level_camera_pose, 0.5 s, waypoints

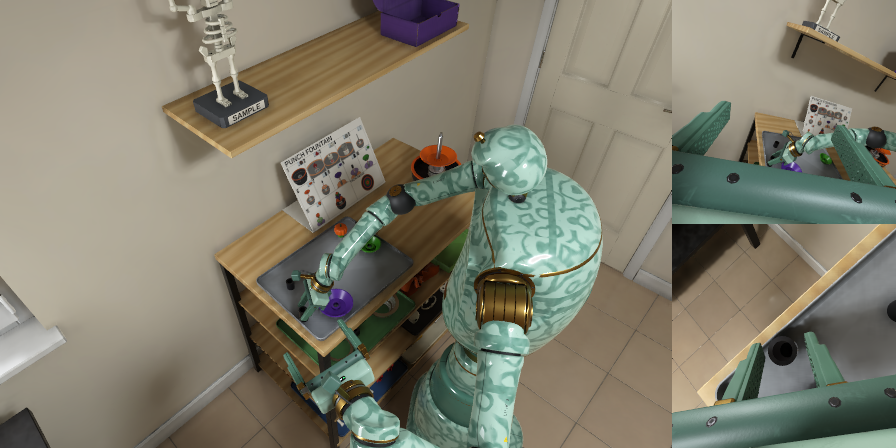R -160 1240 882, -49 86 -13, -25 1 97, 44. L -73 791 486, -49 7 87, 85 -17 49, 110. Base. Camera 1289, -3 70 72, 100 4 0
R460810470451586487475501597044 L482698371451507587585483549110 B500500500

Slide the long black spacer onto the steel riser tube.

R460810471451586487475500597034 L482698371451507587585484549110
